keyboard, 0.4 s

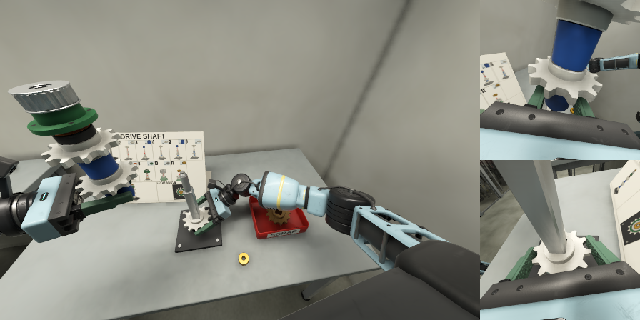R -157 528 302, -81 47 -35, -40 -2 92, 95. L -240 260 217, 85 16 51, 51 0 -86, 44. Base. Head -17 40. Camera 1334, 0 64 77, 100 0 0

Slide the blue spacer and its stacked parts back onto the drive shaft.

R> f20 x10 L> x10
